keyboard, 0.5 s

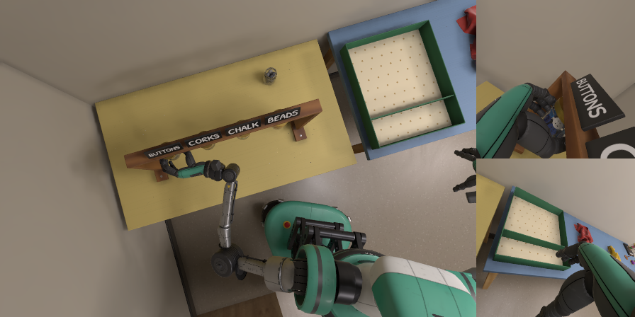R 694 895 22, 0 100 0, 14 0 99, 96, tips 15 -12 123, 21 106 124, 4 106 125, -13 107 122, -28 104 102. L -239 950 86, -67 19 71, 73 3 68, 48, tips 16 -15 125, 21 -79 125, 4 -79 125, -12 -79 121, -28 -74 109. Base. Camera 1247, -1 100 7, 100 1 0

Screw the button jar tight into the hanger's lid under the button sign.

L> a1 f2 w1 q3 x15
